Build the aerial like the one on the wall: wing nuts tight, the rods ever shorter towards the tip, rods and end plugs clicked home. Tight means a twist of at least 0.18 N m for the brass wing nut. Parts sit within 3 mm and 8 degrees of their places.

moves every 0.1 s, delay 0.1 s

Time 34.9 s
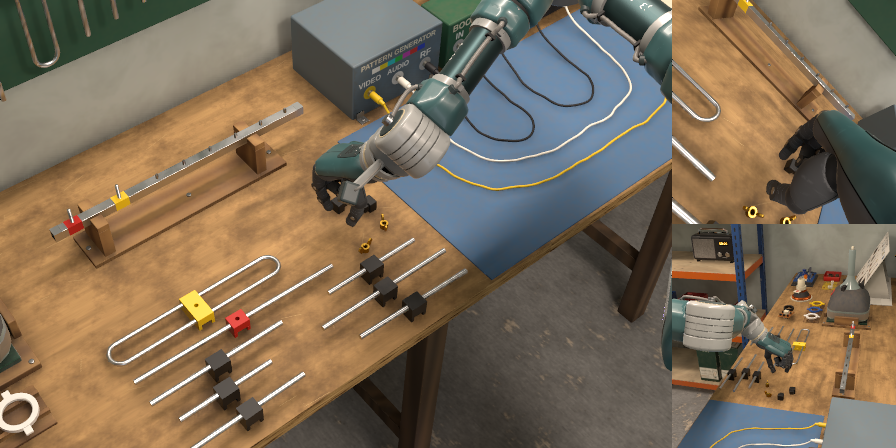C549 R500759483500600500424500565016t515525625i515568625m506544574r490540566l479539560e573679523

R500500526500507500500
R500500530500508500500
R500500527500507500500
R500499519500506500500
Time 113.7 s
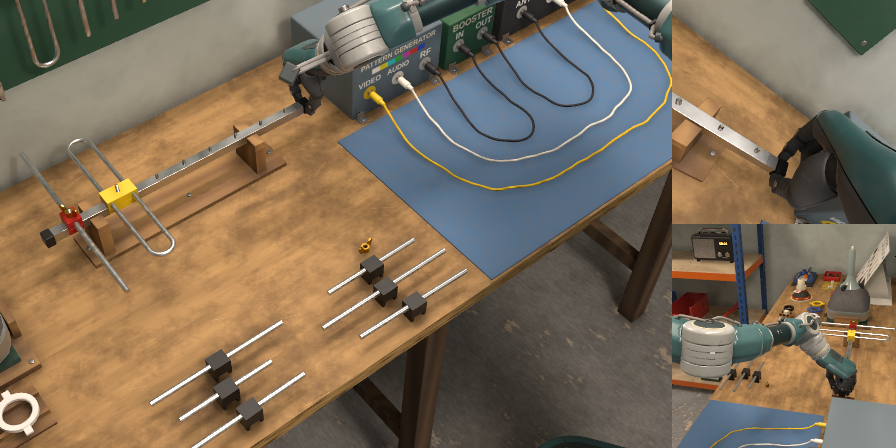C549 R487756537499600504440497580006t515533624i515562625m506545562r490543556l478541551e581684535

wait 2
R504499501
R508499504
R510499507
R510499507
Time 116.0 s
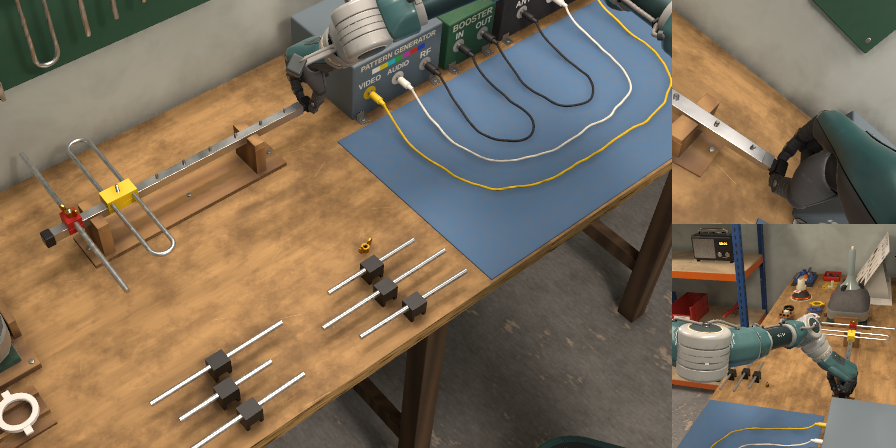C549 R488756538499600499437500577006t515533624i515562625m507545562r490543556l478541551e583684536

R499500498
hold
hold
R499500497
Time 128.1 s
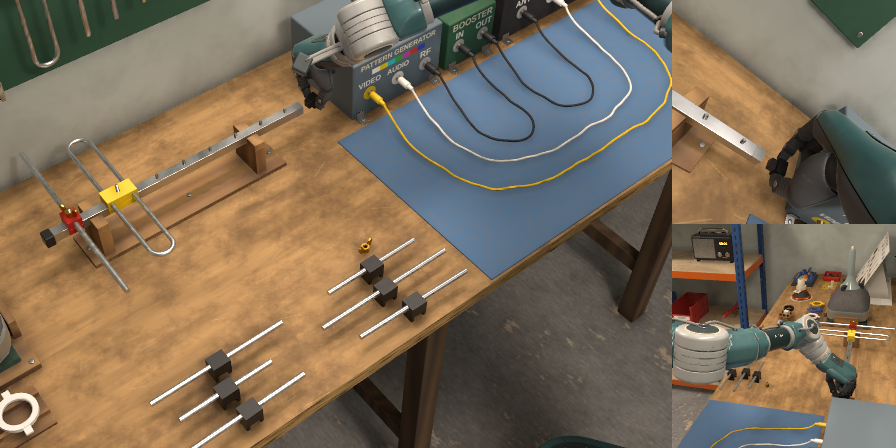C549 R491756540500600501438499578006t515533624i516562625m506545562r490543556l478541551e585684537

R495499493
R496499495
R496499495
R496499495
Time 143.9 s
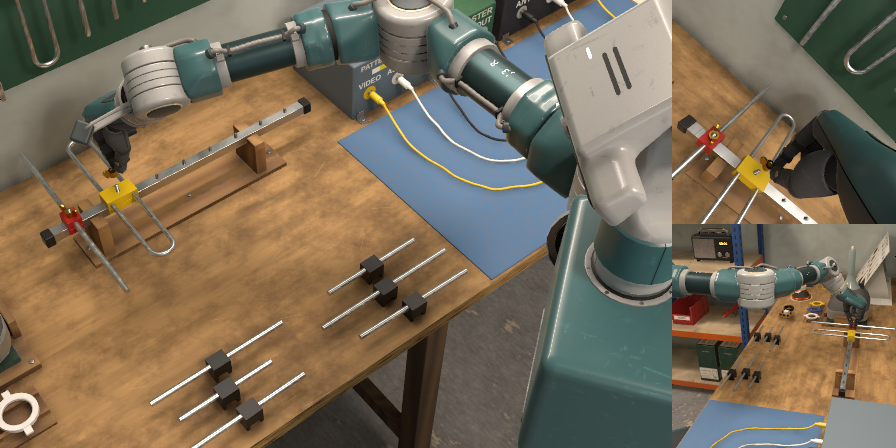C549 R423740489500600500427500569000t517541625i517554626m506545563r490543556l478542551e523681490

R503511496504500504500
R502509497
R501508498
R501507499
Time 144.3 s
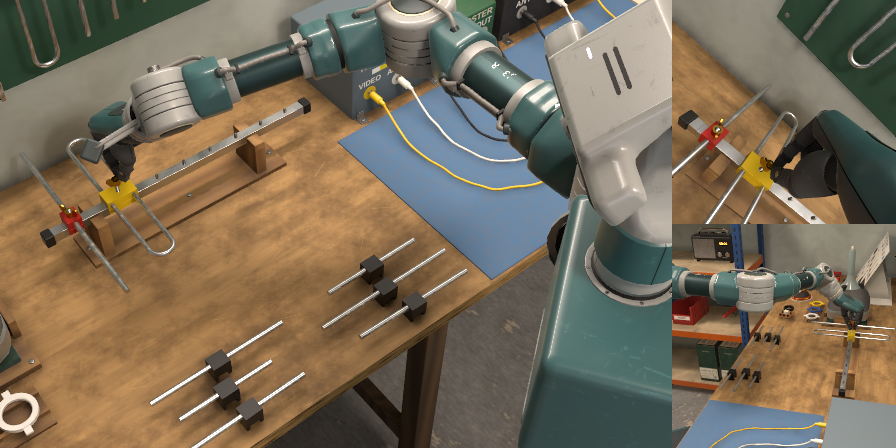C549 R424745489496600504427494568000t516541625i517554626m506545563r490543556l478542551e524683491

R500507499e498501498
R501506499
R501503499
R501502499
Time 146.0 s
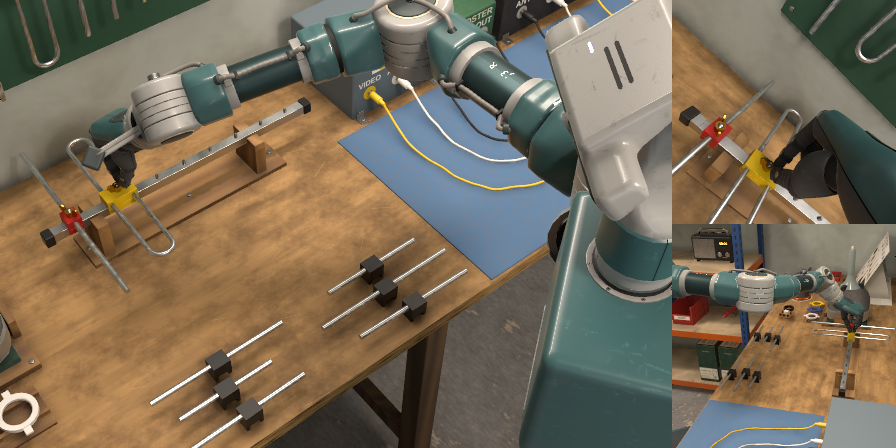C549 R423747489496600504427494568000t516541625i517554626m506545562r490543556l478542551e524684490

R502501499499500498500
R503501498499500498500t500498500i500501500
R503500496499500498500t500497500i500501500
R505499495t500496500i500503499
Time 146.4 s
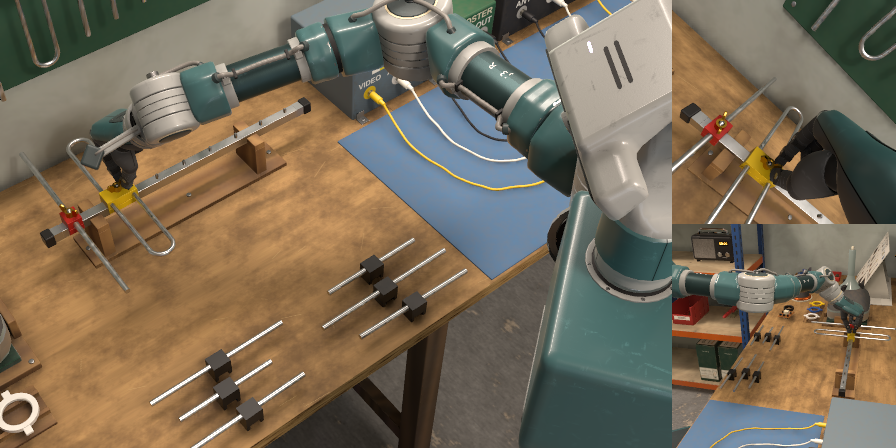C549 R424748488498600502427497569000t516539625i517557626m506545562r490543556l478542551e523684490

R506500493499500498500t500491500i499507499m500500502r500500503l500500502
R508500492t499487500i498513498m500499507r500497506l501498505
R512500490499500499500t499488500i498513497m500499505r500498504l500499503
R515499488i499509497m500499507r500498505l501498505
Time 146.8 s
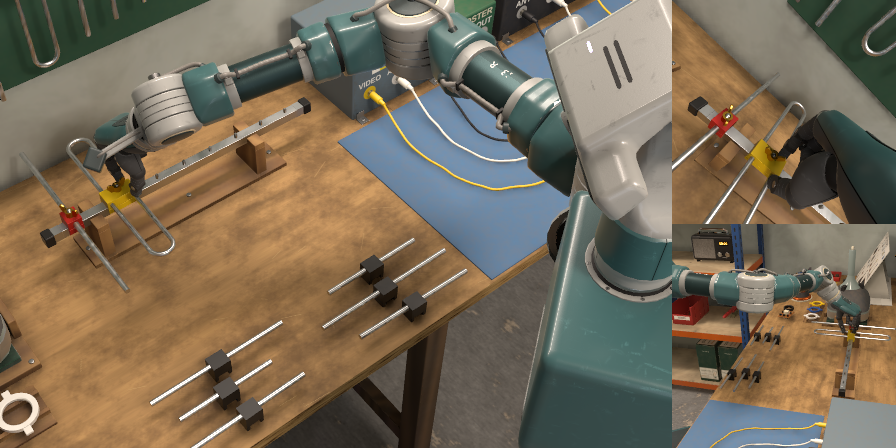C549 R426748486500600501427499569014t516529625i515570626m506544567r490541560l478541554e524683491

R513499483m500500506r500499505l500499504
R507499477i500498499
R493499474i500494500
R481499477i501490501m500500501l500500501
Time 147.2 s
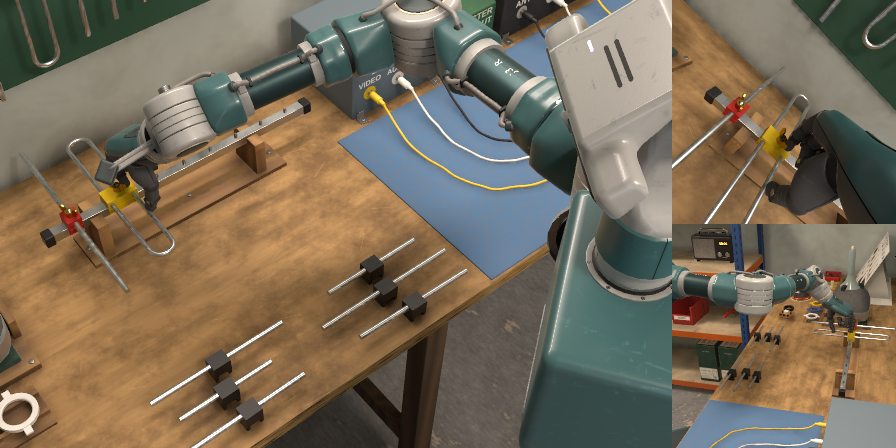C549 R430748480500600501428500569024t515523625i513581623m506544573r490540565l478539559e526684492

R475499492i502491501e479498484
R478500510i501494501e486499489
R490499523i500497501
R502499522i500499501
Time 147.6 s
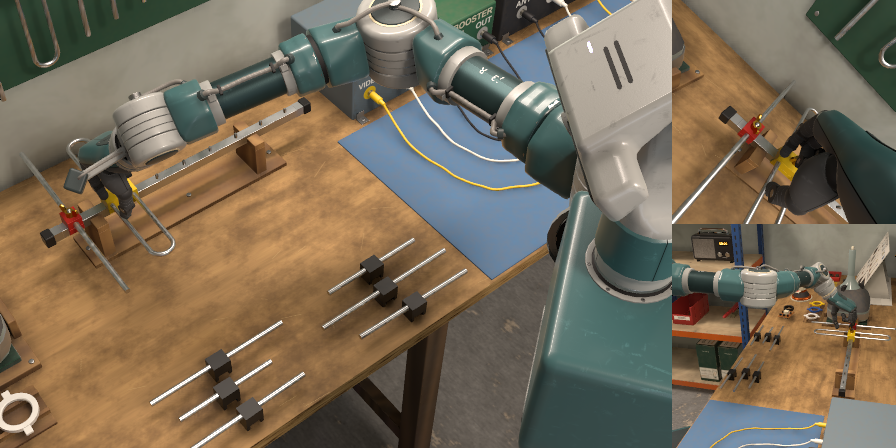C549 R421748479501600500427500569019t515523625i515570625m506543574r490540566l478539559e519683487

R512498518
R517499510
R519499501
R518499492
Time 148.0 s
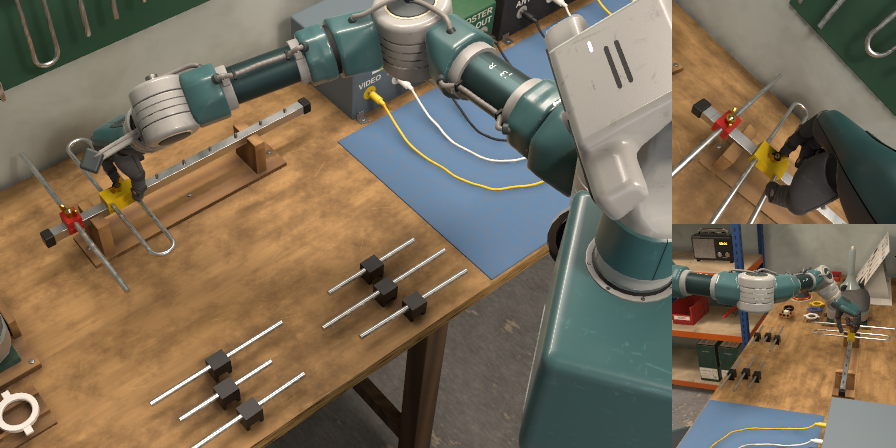C549 R426748486500600500427500569020t515523625i515572626m506543574r490540566l478539559e523684490

R514500483
R507500476i500495499
R493500473i500494499e486500490
R480499477i500494499e476499483
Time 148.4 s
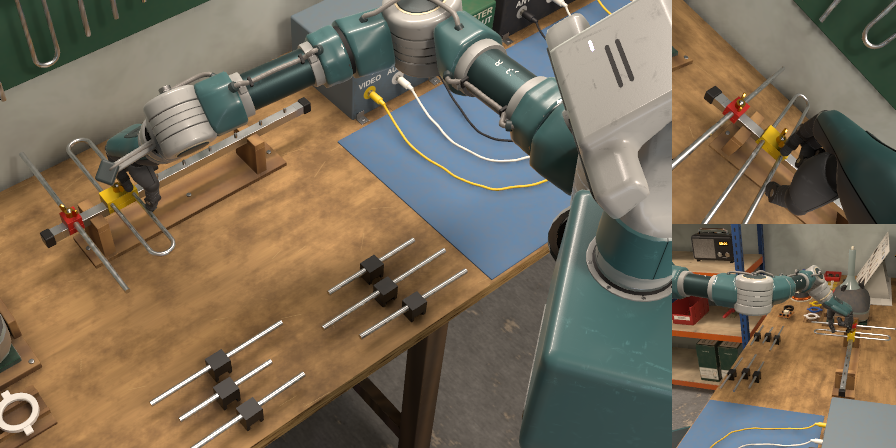C549 R430748480500600501428500569020t515523625i515573626m506543574r490540566l478539559e526684492

R475499494
R479499512i501500500
R491498522i500501501
R503498522
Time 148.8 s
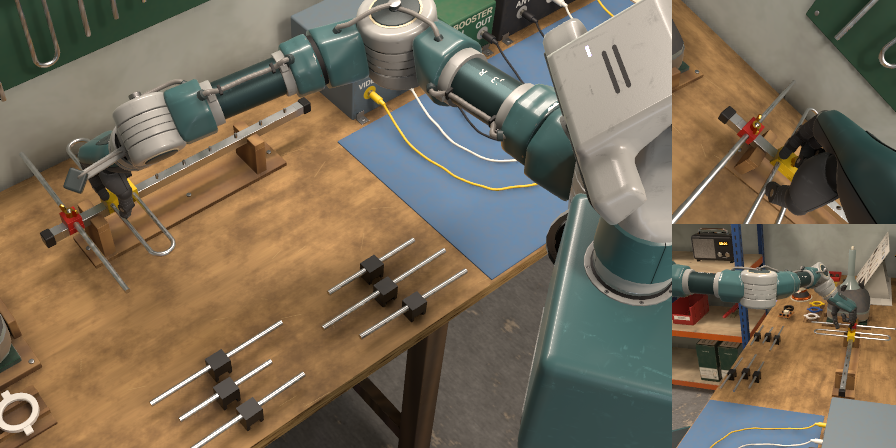C549 R421748479500600500427500569018t515523625i515569625m506543574r490540566l478539559e519684487

R512499517i500501500
R517499511
R519500502
R520500494
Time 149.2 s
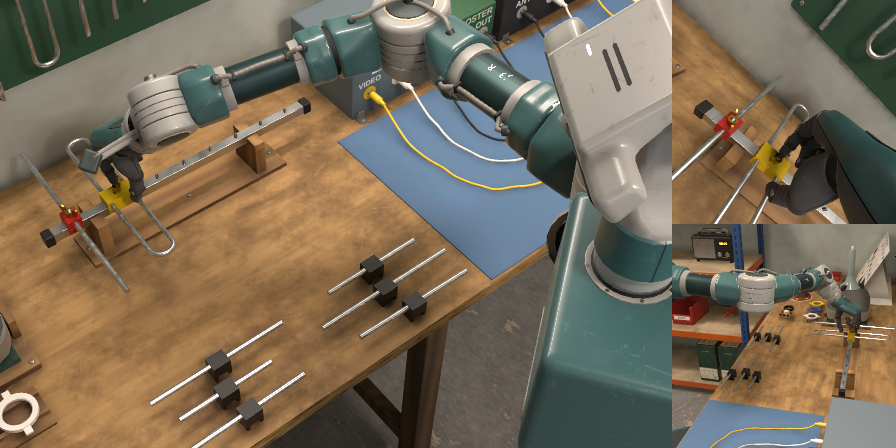C549 R426748485500600500427500568020t515523625i516573626m506543574r490540566l478539559e523684490

R515500482e504497503
R507500475i499494499
R492499473
R480499478i500493499
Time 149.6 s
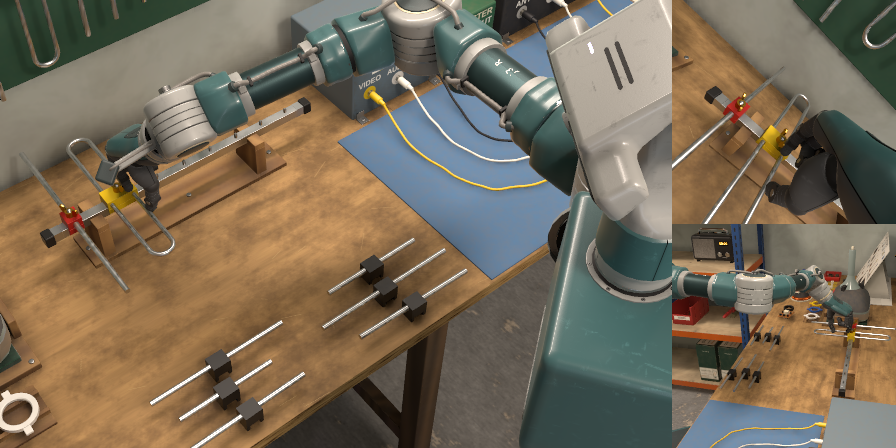C549 R430748480500600500428500569020t515523625i514573625m506543574r490540566l478539559e526683492

R476499494
R480499512i501500500
R491499522i500502501
R502499522
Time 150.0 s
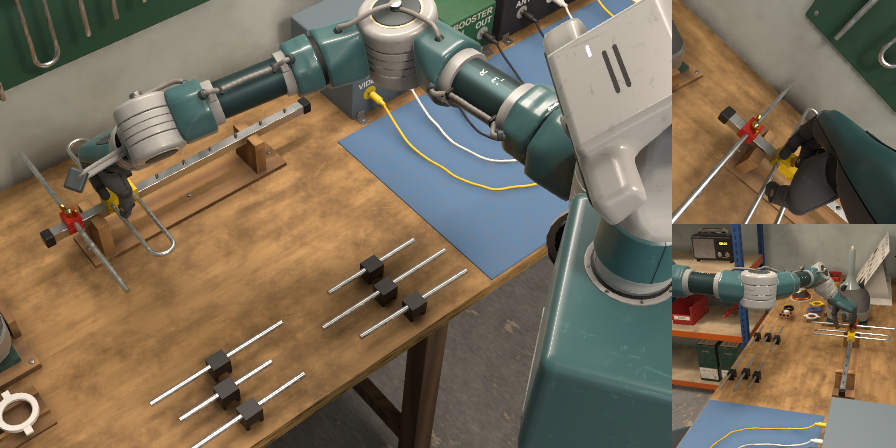C549 R421748479500600500427500569018t515523625i515568625m506543574r490540566l478539559e519684487

R512499517
R517499511
R519499501e513496510
R520500493
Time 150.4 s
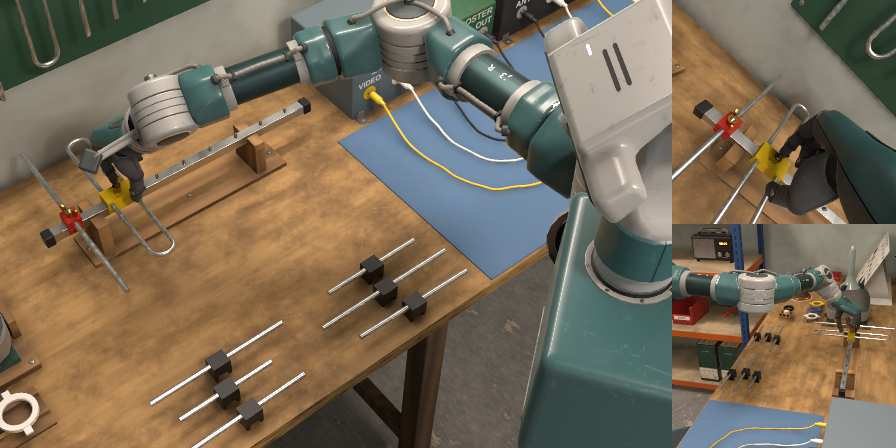C549 R426748485500600500427500568020t515523625i515572626m506543574r490540566l478539559e523684490

R515500483i500497499
R507500476i500495499
R492499473i501494499
R480498477i501495499
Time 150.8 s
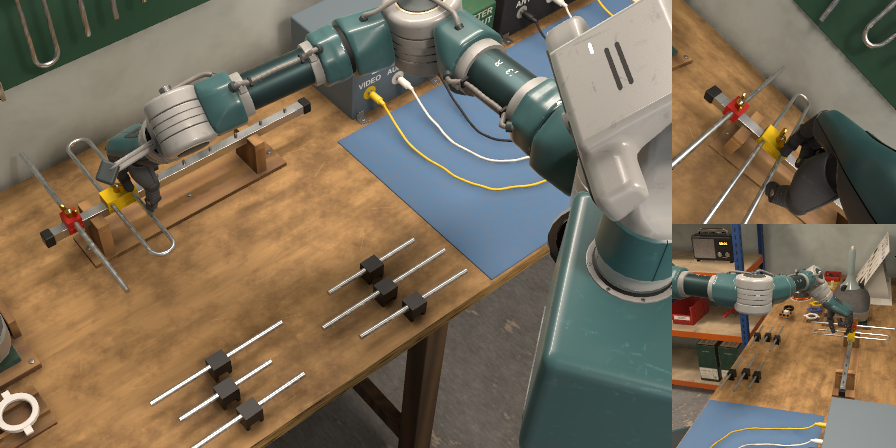C549 R430748480500600500428500569020t515523625i514572626m506543574r490540566l478539559e526683492

R475499494i501497499
R480500512i500501500
R492499522
R502498522
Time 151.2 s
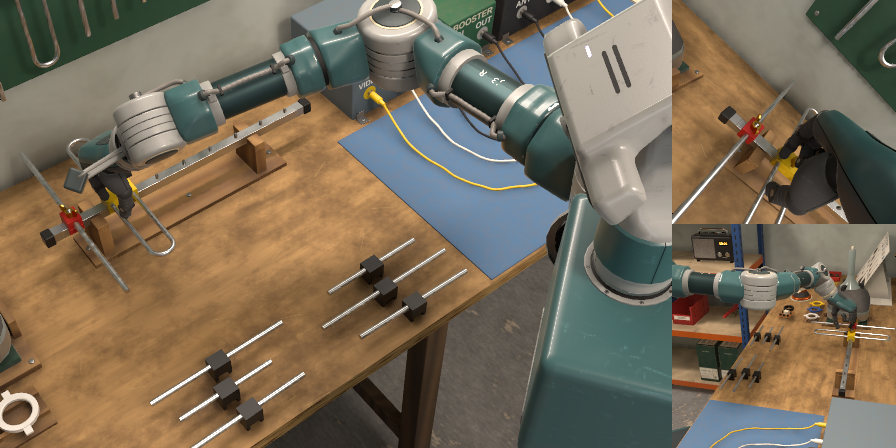C549 R421748479500600500427500569018t515523625i515569625m506543574r490540566l478539559e519684487

R511498517e512497509
R516499511
R519499502
R520501494i499499500
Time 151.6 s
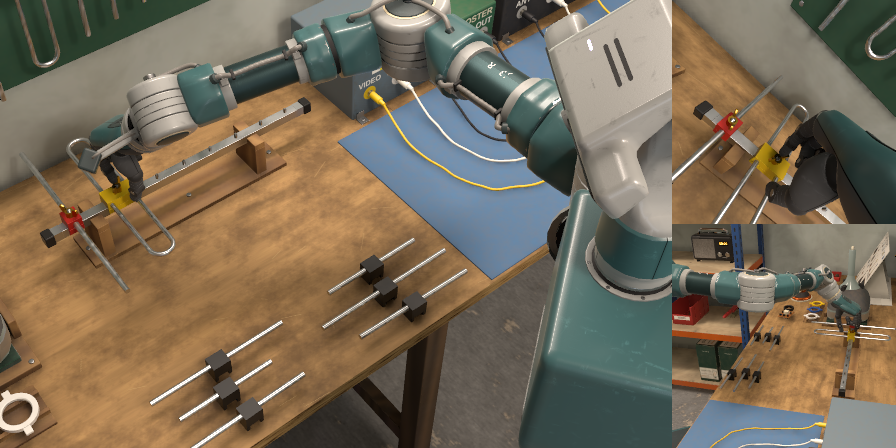C549 R425747485500600500427500568020t515523625i516572625m506543574r490540566l478539559e523683490

R516500483i499497500
R508500475
R492499473i500494499
R480499477i501494499
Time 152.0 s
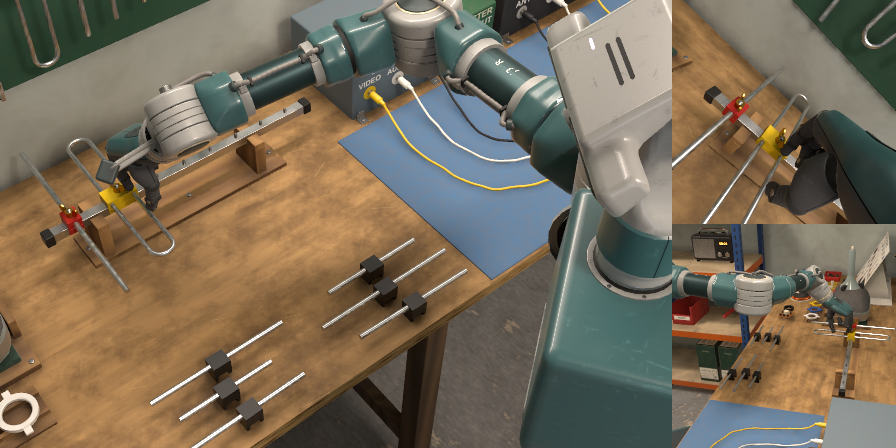C549 R430748480500600501428500569020t515523625i514573626m506543574r490540566l478539559e526684492

R475499494i501496500e479501484
R480500512i500499500e487499490
R491498523i500501500
R503499522i500502500
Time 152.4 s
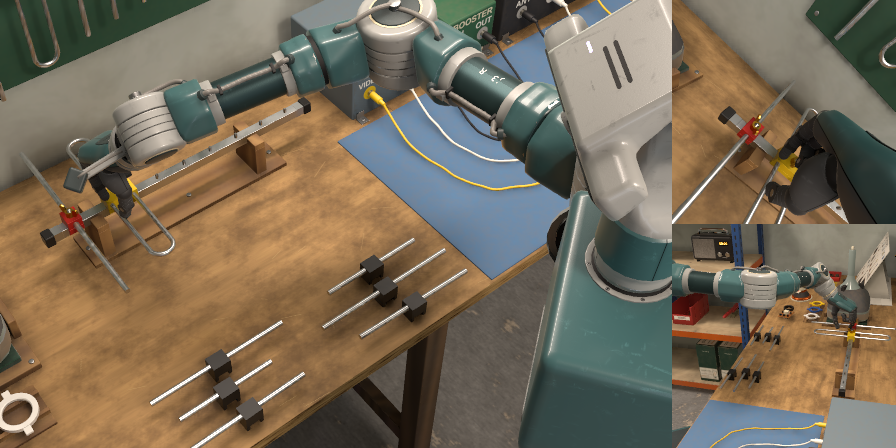C549 R421748479500600500427500569018t515523625i515568625m506543574r490540566l478539559e519684487

R512498517
R517500510
R519499502
R519500494
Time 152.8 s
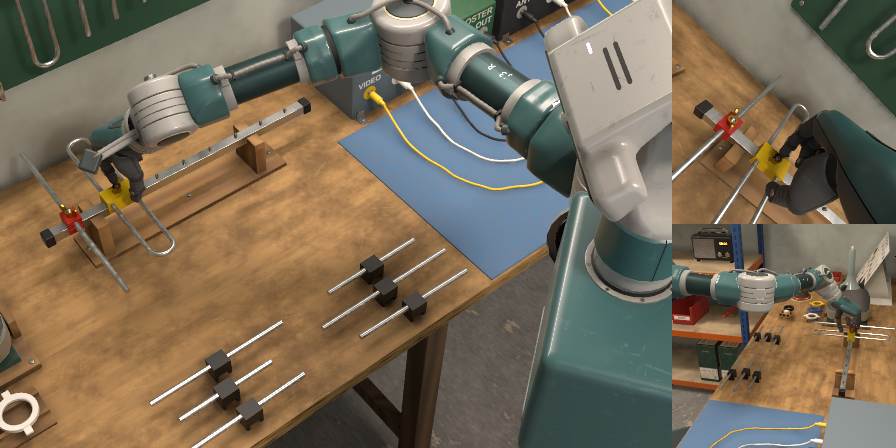C549 R425748485500600500427500568020t515523625i516572626m506543574r490540566l478539559e523684490

R513500487
R506500484i500495499
R501500487i500494499
Ri500493499
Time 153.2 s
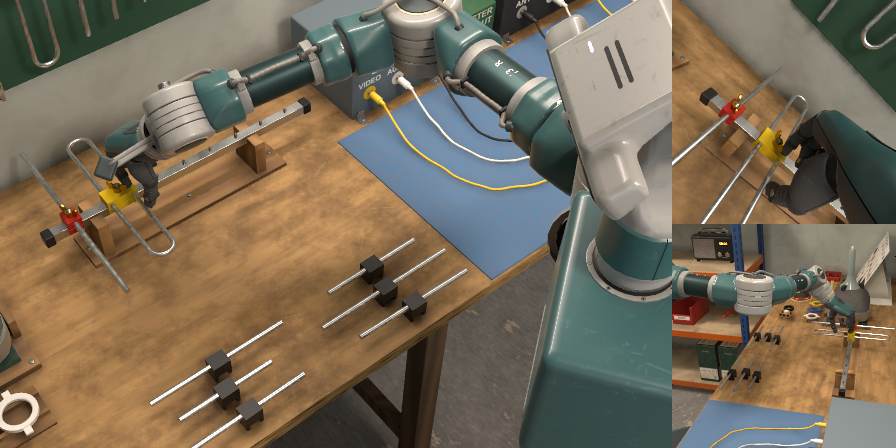C549 R430748482500600500428500569021t515523625i515574626m506543574r490540566l478539559e526684492

hold
Ri501494500
hold
R500499497
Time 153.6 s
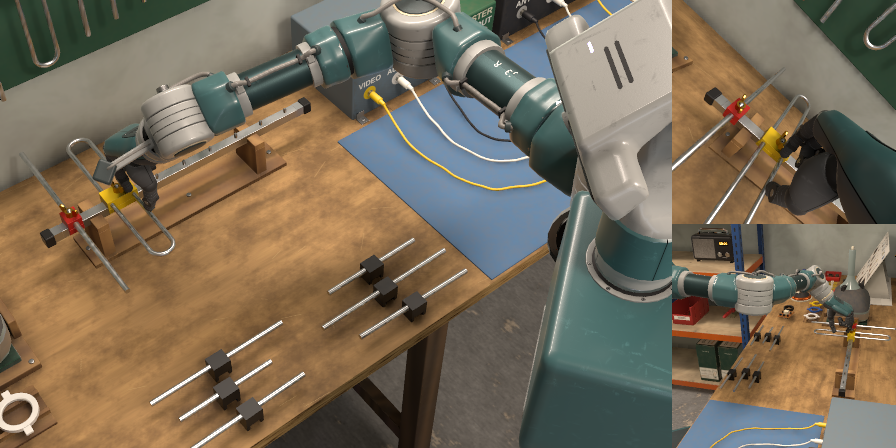C549 R430748481500600500428500569019t515523625i514570625m506543574r490540566l478539559e526684492

R500499492i501496499
R498499485i501497499
R491499483e487497491
R482499489i500502500e483499487
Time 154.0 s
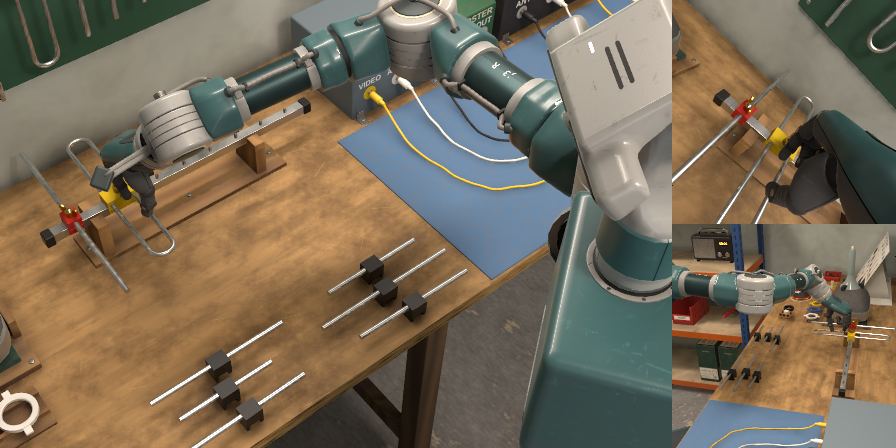C549 R429748477500600500427500569017t515523625i516566625m506543574r490540566l478539559e525684491

R479498502i499504501e483501487
R483499513
R493500520
R502499520
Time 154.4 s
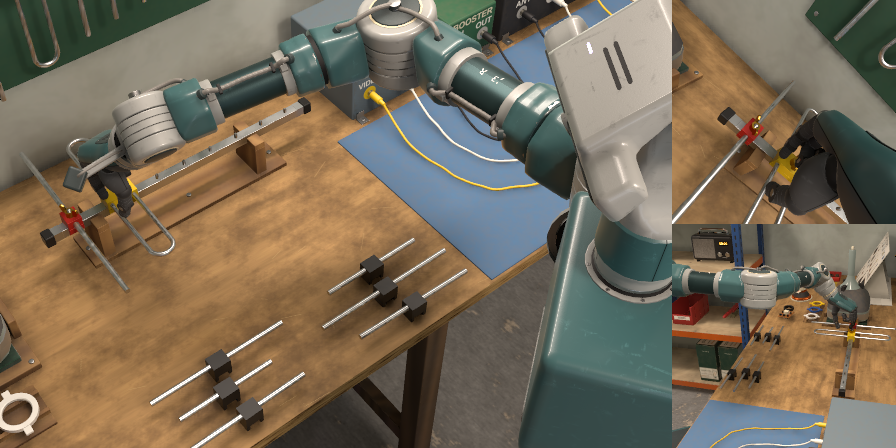C549 R421748479500600500427500569019t515523625i515570626m506543574r490540566l478539559e519684487

R511499517
R516499512
R519500504
R520500496
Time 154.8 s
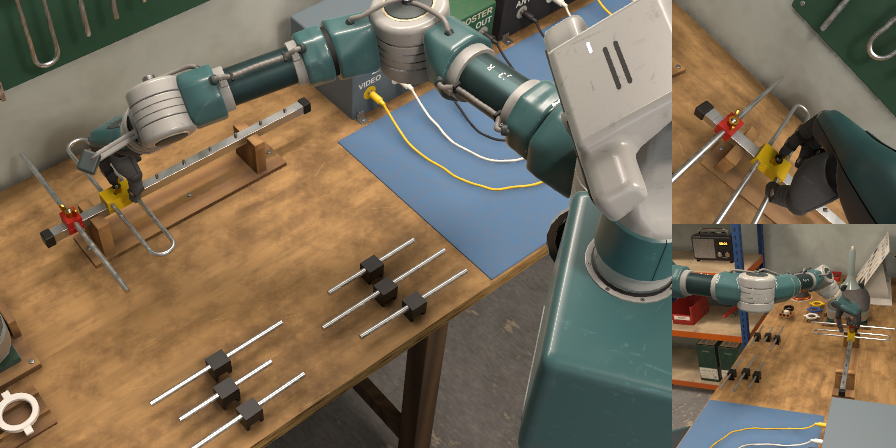C549 R425748485500600500427500568020t515523625i515572626m506543574r490540566l478539559e523684490

R517499485
R510499476i500496499e498497499
R495499473i500495499
R481499475i501494499
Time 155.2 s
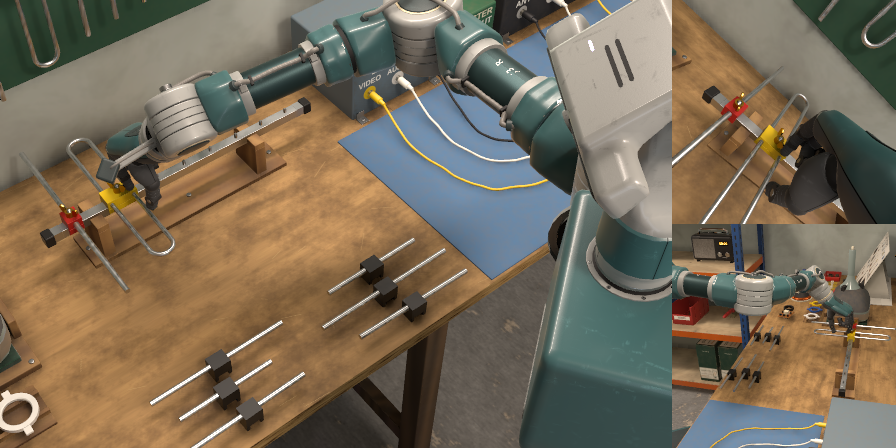C549 R431748480500600501428500569020t515523625i514573626m506543574r490540566l478539559e526684492

R475499491
R479500510i500499500
R490499522i500501500
R501499522i500502500
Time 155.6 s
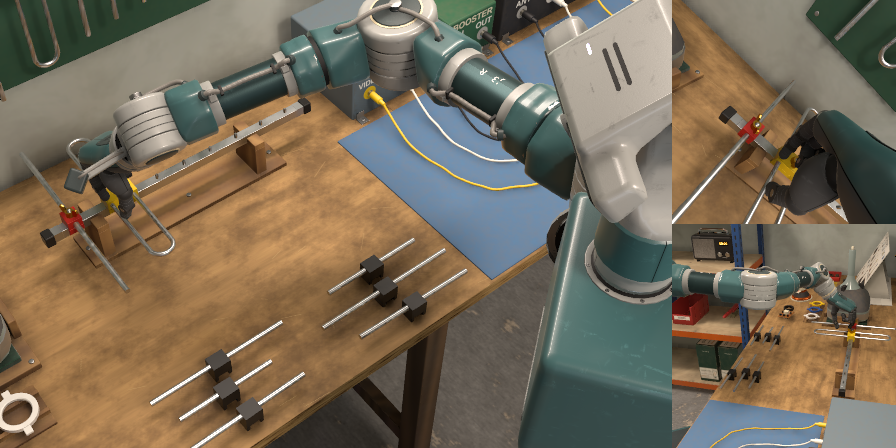C549 R421748479500600500427500569018t515523625i515569625m506543574r490540566l478539559e519684487

R510498518
R516499512
R519499504
R520499496i499499500e512496509
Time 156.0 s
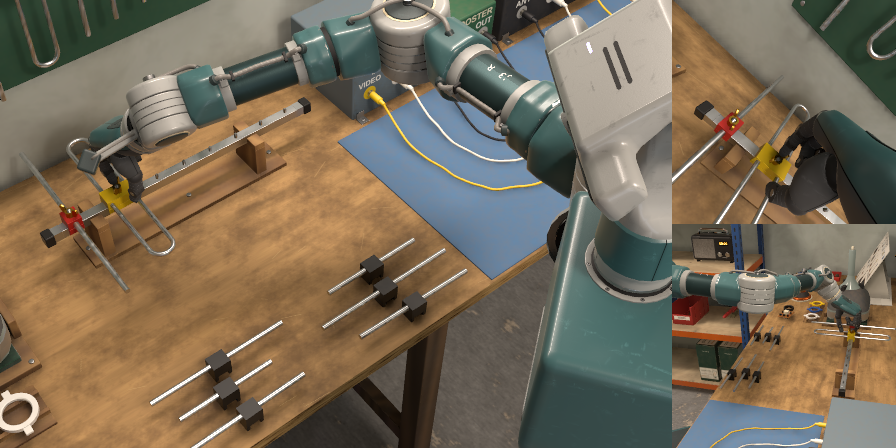C549 R425748485500600500427500568020t515523625i516572625m506543574r490540566l478539559e523684490

R516500485
R509500476i499495500
R495499473i500494500
R482499475i501493500
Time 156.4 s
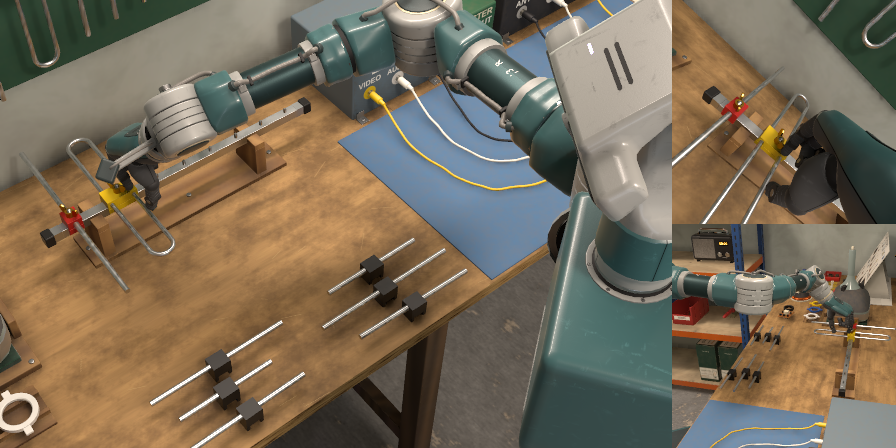C549 R431748480500600500428500569021t515523625i514573626m506543574r490540566l478539559e526683492

R476499491i501495499
R478500509i500499500
R489499522i500502500
R500499522
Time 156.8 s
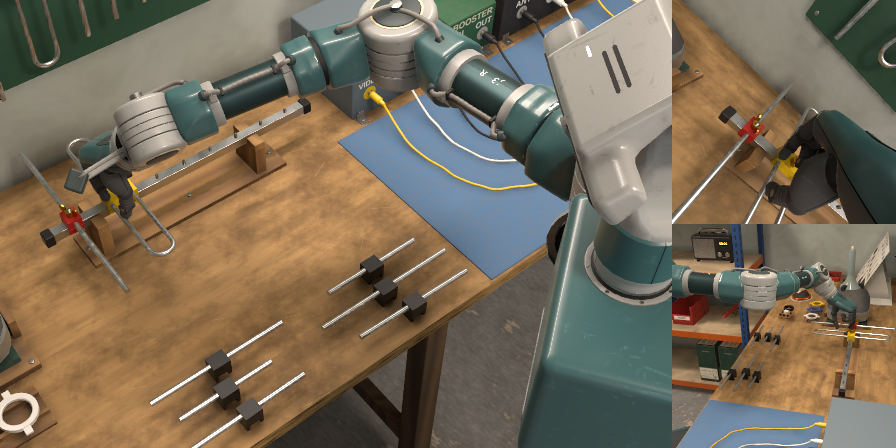C549 R421748479500600500427500569018t515523625i515568625m506543574r490540566l478539559e519685487

R511498518e511497509
R516499512
R519499503
R520500496
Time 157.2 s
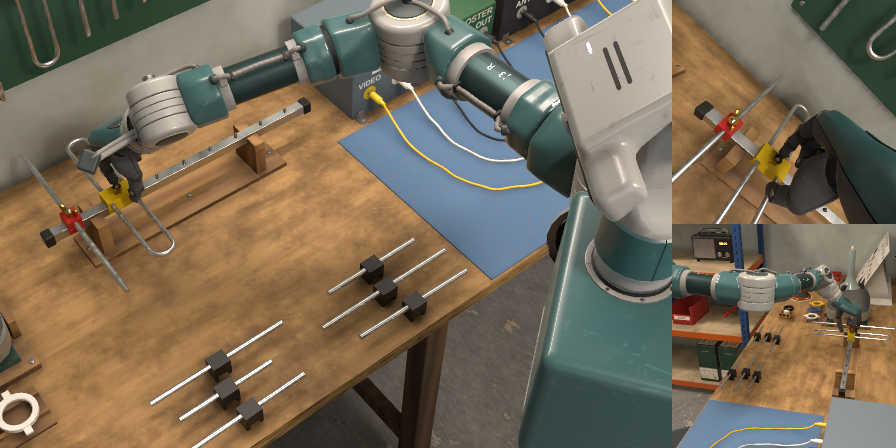C549 R425748485500600500427500568020t515523625i516572626m506543574r490540566l478539559e522684490

R515500489
R509500486i499492499
R503500486i500490498
Ri500487498
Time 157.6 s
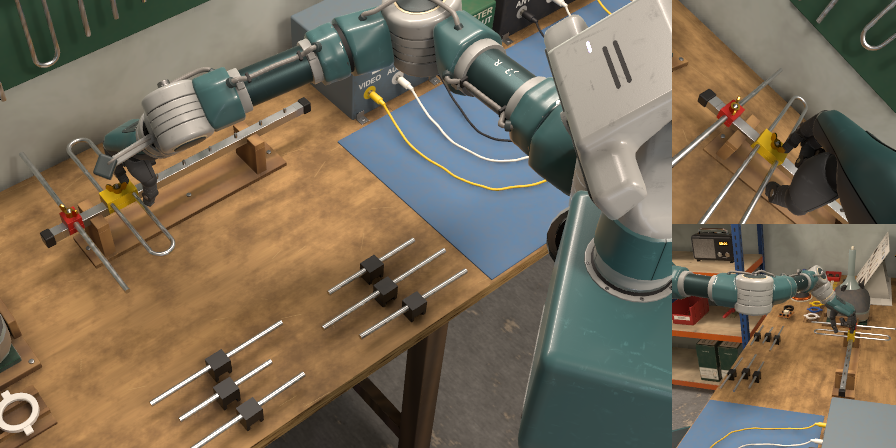C549 R430747483500600501428499569024t515523625i514579626m506543574r490540566l478539559e526684492

Ri502485498
Ri502483498
Ri503482497
Ri503480497
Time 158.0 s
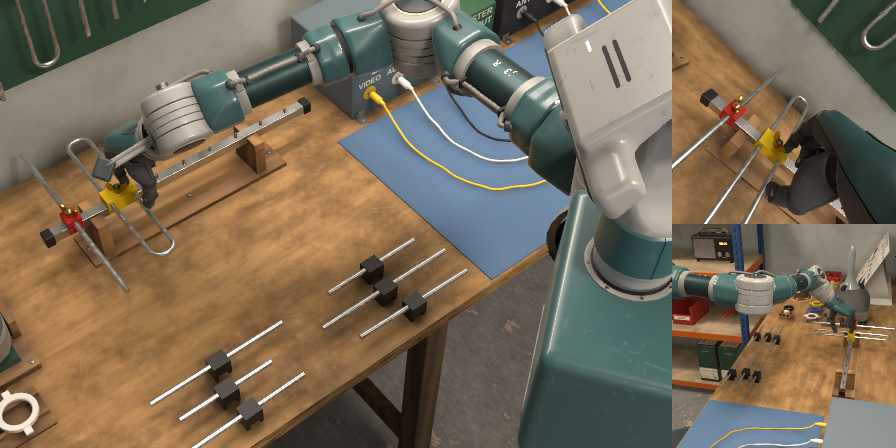C549 R429748482500600501428499569023t515523625i513578626m506543574r490540566l478539559e526684492

Ri503479497
Ri503479496
Ri504478496
R500499502499494499500i504478495
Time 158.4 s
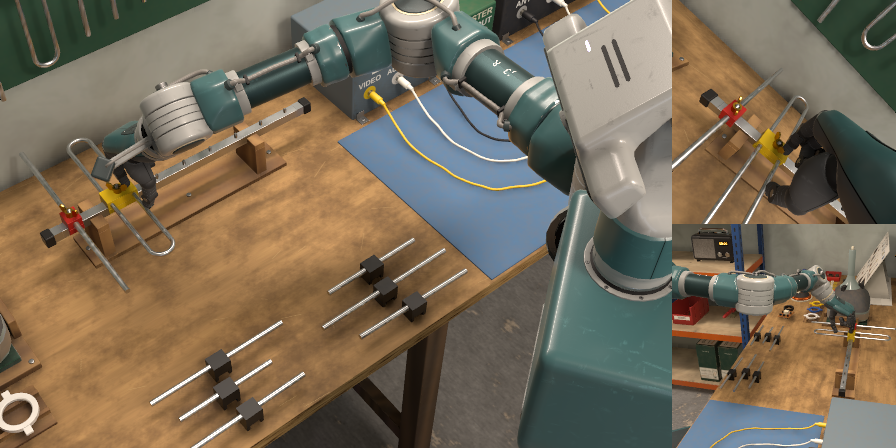C549 R429748482500600501428499569022t515523625i514575626m506543574r490540566l478539559e526684492

R497498513497487497500i504478495
R497497515497482496500i503480495
R499497508497481496500i502489497
R501498504498482496500i499506502
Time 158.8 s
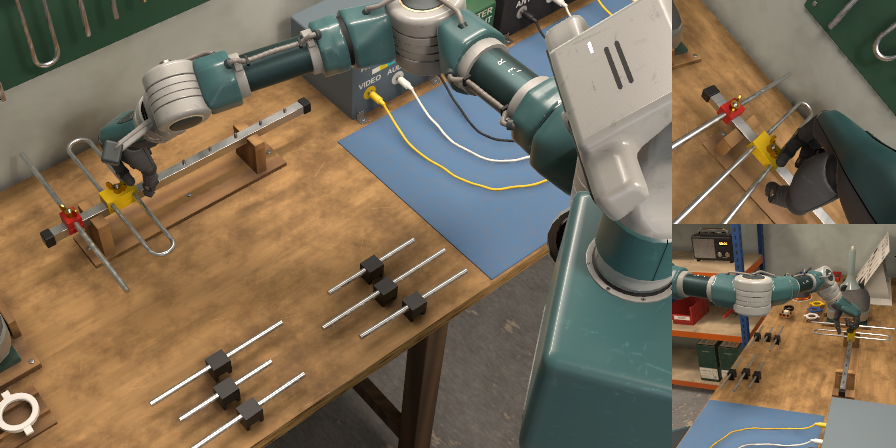C549 R428747487504600498417505555011t515523625i517554621m506543574r490540566l478539559e527684493

R502499502498482496500i498515504e501498501
R502499502498482495500i498515504
R502498501498482495500i498510502
R502499500498482495500
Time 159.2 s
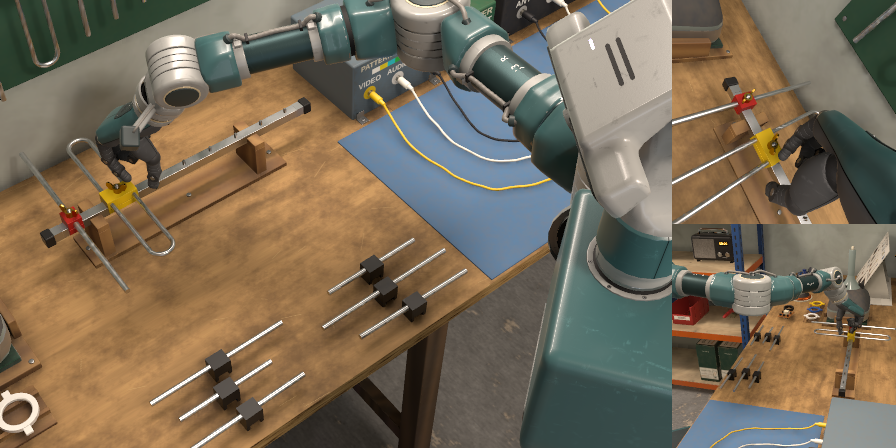C549 R429747488512599496406512533018t515523625i516567625m506544574r490540566l478539559e528683494

R501498500499482495500
R501498501500482495500i500501500
R501498500500483495500
R501498493500491497500
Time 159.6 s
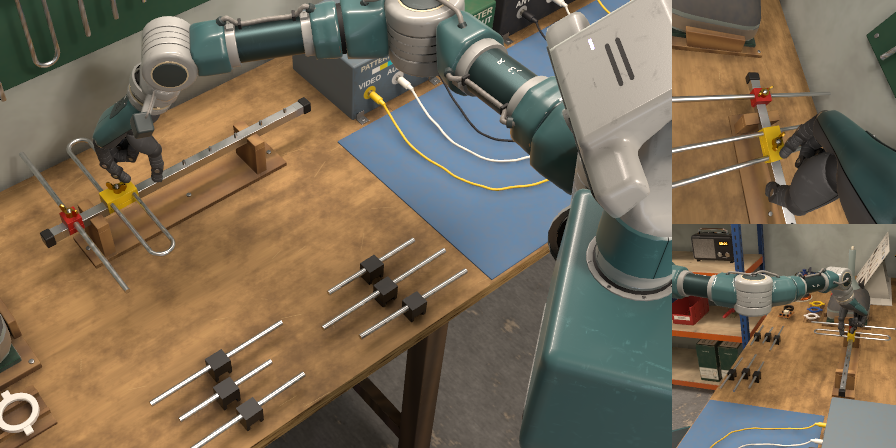C549 R430746489519598499402519508019t515523625i515570625m506544574r490540566l478539559e527684492

R501499483500503498500
R500499479500511500500
R498499479500513500500
R495499477499512500500e491495494
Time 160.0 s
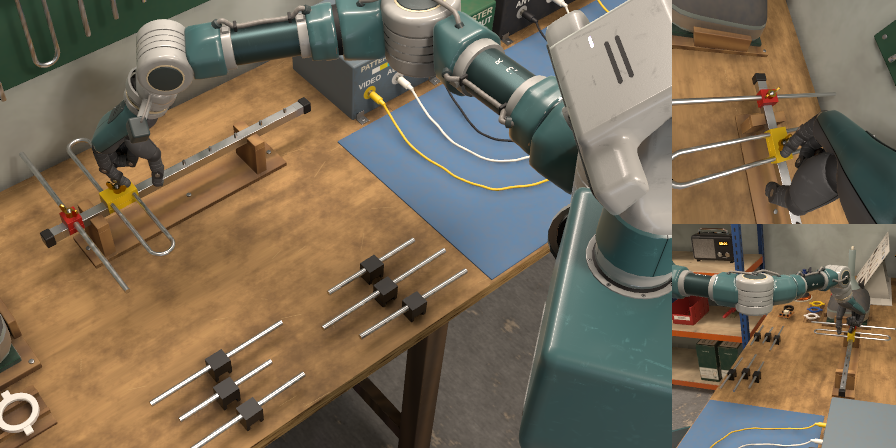C549 R430746486521598498403521514020t515523625i514572625m506544574r490540566l478539559e525684492

R493499475499511500500i501498500
R494499476499507500500
R495499479499502501500i502498500
hold
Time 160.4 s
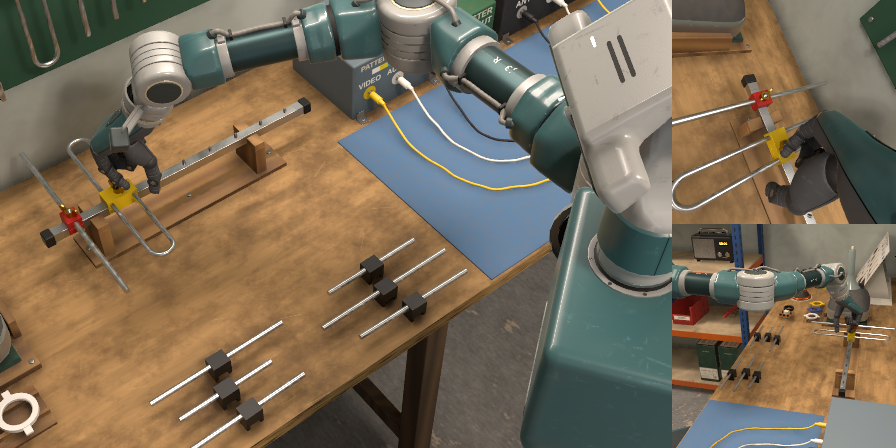C549 R430746484521598495407522530020t515523625i514572625m506543574r490540566l478539559e523681490

R495499481i502497500
hold
hold
Ri503497500
R497499484t500501500i503496500
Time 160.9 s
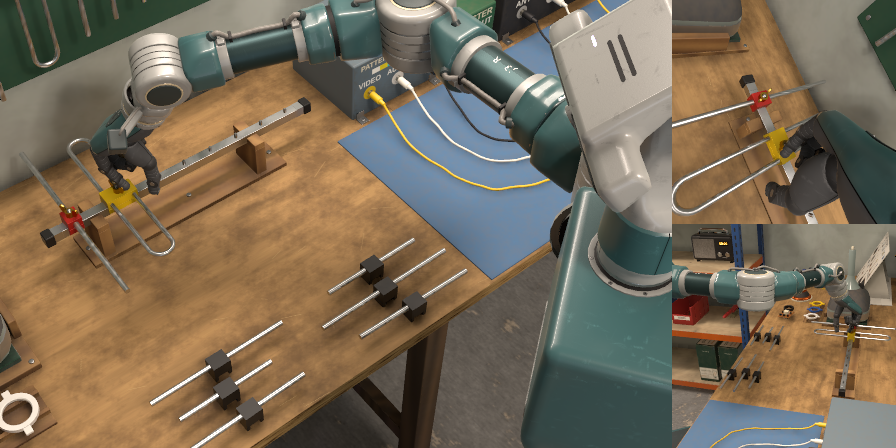C549 R430746484521598495408521532020t515523625i514571625m506543574r490540566l478539559e523681490

R500499490i503495500
R502499496
R504498500498496500500
R504495501
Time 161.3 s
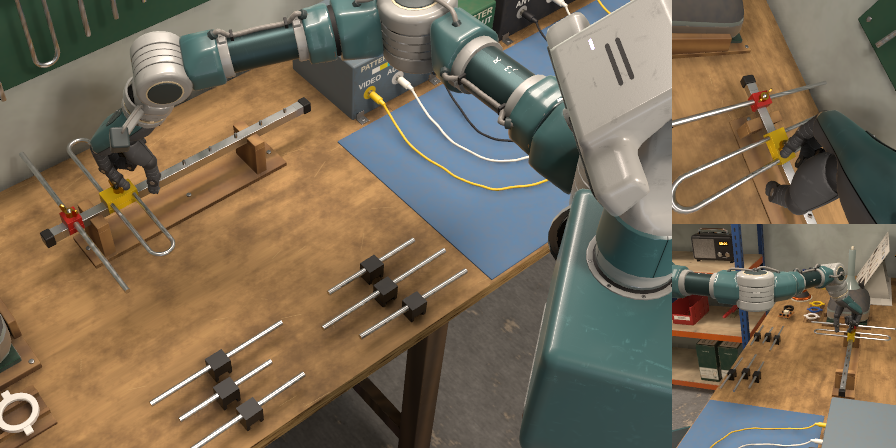C549 R430746484521598495407521530018t515524625i514571626m506543574r490540566l478539559e524682491

R503489499i503494499
R501487497500498502500
R501489498501499506500i501498500
R503491500503500510500i499503500
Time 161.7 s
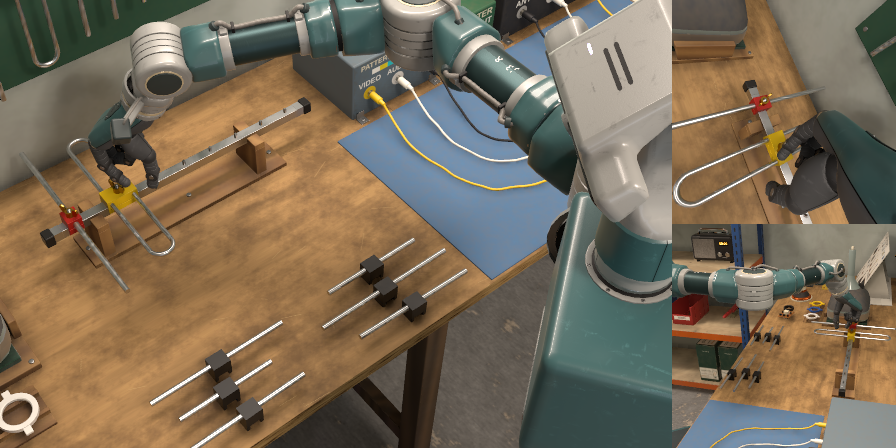C549 R430743483520598495406520527016t515524625i517565625m506543574r490540566l478539559e525681492

R504489500504500514500i498504500
R508489497503496514500
R514493494502490510500
R521497492501485505500e525500512
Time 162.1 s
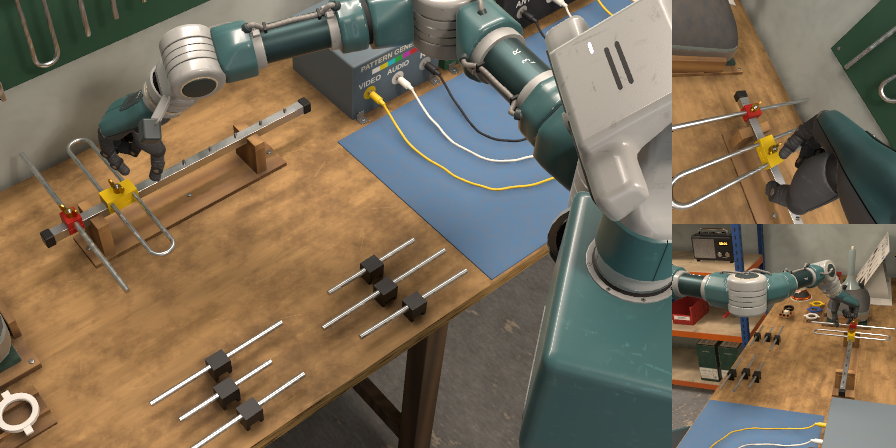C549 R432739484502600500403502524018t515524625i516569625m506543574r490540566l478539559e534681497

R524499491500482502500e525498511
R526499491500480500500
R526500491500480500500
R525499491500480500500
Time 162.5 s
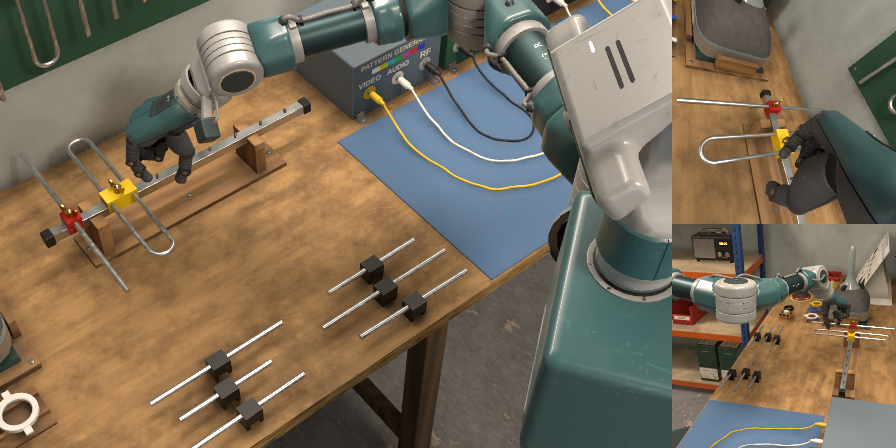C549 R441738481500600501400500499018t515524625i515569625m506543574r490540566l478539559e544680501

R526500491500480499500
R526499491500480499500
R526500491500480500500
R526500491500480500500
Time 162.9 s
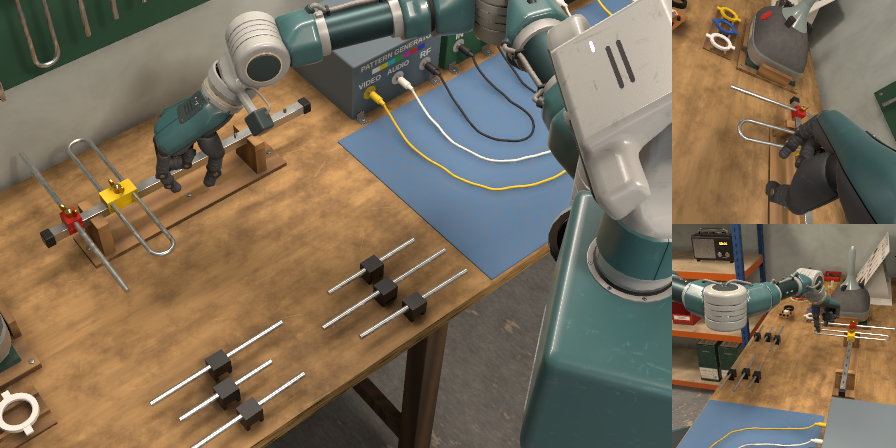C549 R451738478500600501404500472018t515524625i515569625m506543574r490540566l478539559e553681504

R526500491500480500500
R526500491500480499500
R525500491500480500500
R525499491500480500500
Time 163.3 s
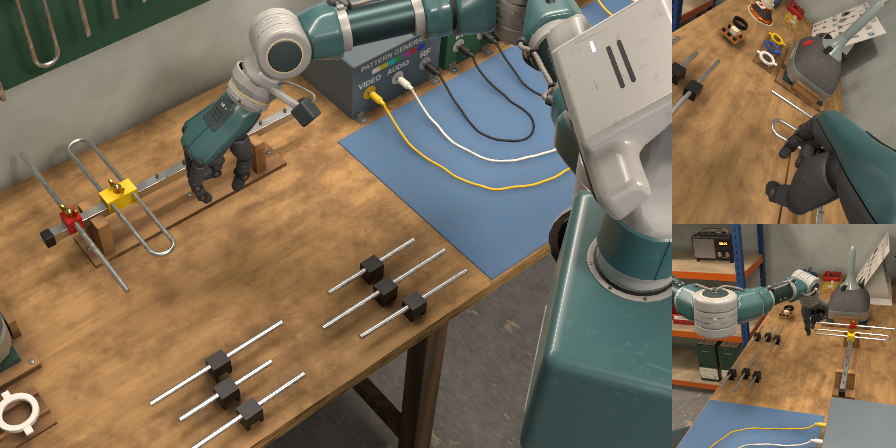C549 R462738474500600500416500446018t515524625i515569625m506543574r490540566l478539559e560682505

R526500491500480500500
R526499491500480499500
R526500491500480499500
R525500491500480500500e508498501
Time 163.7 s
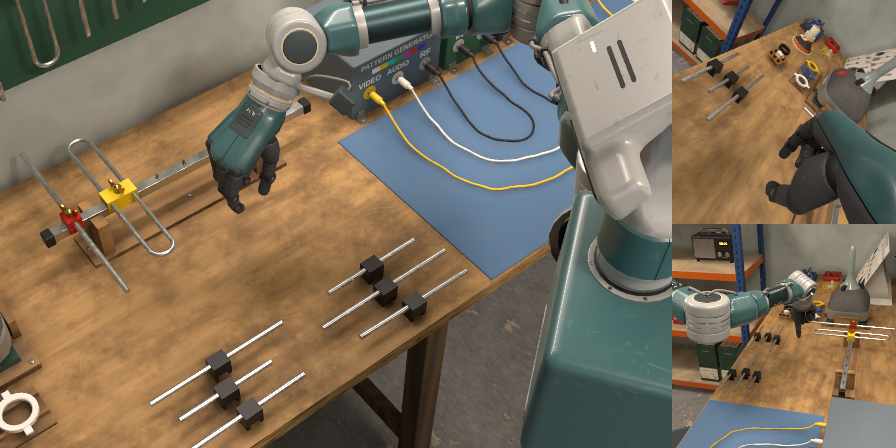C549 R472738471500600500434500425018t515524625i515569625m506543574r490540566l478539559e565683505

R526500491500480500500
R526499490500480500500
R526500491500480499500
R526500491500480499500
